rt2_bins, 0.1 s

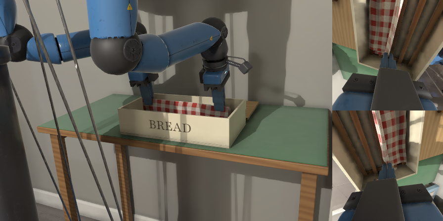R 419 -300 848, 25 0 -97, 97 0 25, 4. L 419 -62 848, 25 0 -97, -97 0 -25, 3. Base. Camera -455 -566 1124, 85 43 -30, 44 -90 -6

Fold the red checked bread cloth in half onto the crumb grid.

0 119 128 121 128 130 128 238 119 129 121 128 130 128 240 128 128 128
